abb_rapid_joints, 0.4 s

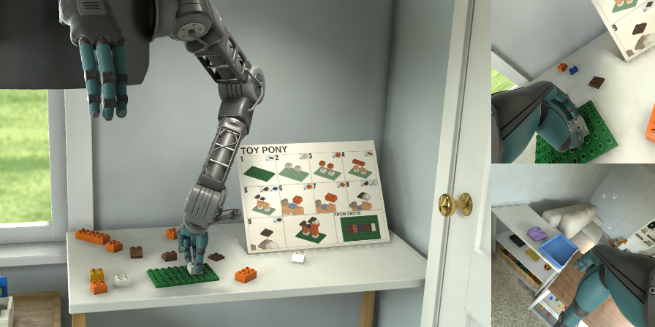R joints 95 28 -78 88 -118 86 -121, 632 -72 1355, 0 0 -100, 100 0 0, 96, tips 15 -12 123, 21 106 124, 4 106 125, -13 107 122. L joints -45 42 -25 112 31 -86 -149, -22 304 811, -1 1 -100, 100 -6 -1, 25, tips 15 -25 124, 23 -65 125, 5 -65 125, -10 -42 56. Torso joints 635. Base. Camera 1579 -300 1535, -88 40 -26, 41 91 3
T_ROB_R: MoveAbsJ [94.9,27.7,-77.9,88.4,-118.0,85.6,-121.2], vmax, fine, tool0;
T_ROB_R: g_MoveTo 96.0;
T_ROB_R: Set_thumb [14.9,-12.0,123.1];
T_ROB_R: Set_index [21.1,105.6,124.2];
T_ROB_R: Set_middle [3.9,106.3,125.3];
T_ROB_R: Set_ring [-12.5,106.7,121.6];
T_ROB_L: MoveAbsJ [-45.5,42.4,-25.0,112.5,31.2,-85.9,-148.7], vmax, fine, tool0;
T_ROB_L: g_MoveTo 25.3;
T_ROB_L: Set_thumb [14.9,-24.8,124.2];
T_ROB_L: Set_index [23.3,-65.1,125.3];
T_ROB_L: Set_middle [5.4,-65.3,124.8];
T_ROB_L: Set_ring [-9.9,-42.3,56.5];
Set_torso [634.9];
Set_base [0.0,0.0,0.0];

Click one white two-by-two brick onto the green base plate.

T_ROB_R: MoveAbsJ [94.9,27.7,-77.9,88.4,-118.0,85.6,-121.3], vmax, fine, tool0;
T_ROB_L: MoveAbsJ [-44.2,41.6,-25.9,110.4,30.9,-85.2,-149.4], vmax, fine, tool0;
T_ROB_L: g_MoveTo 10.6;
T_ROB_L: Set_thumb [19.0,-60.7,110.3];
T_ROB_L: Set_index [20.9,-46.0,118.4];
T_ROB_L: Set_middle [5.1,-49.4,117.9];
T_ROB_L: Set_ring [-9.9,-41.5,57.0];
Set_base [0.1,0.0,0.0];
